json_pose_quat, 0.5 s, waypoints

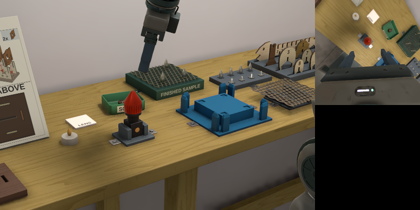R 508 116 216, 30 8 -95, 77 -61 19, 81. Camera -432 680 576, 78 -49 -40, -53 -85 1
{"arm": {"position": [0.508, 0.116, 0.216], "rotation": [0.031, 0.884, 0.440, 0.154], "gripper": 0.081}}

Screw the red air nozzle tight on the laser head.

{"done": true}
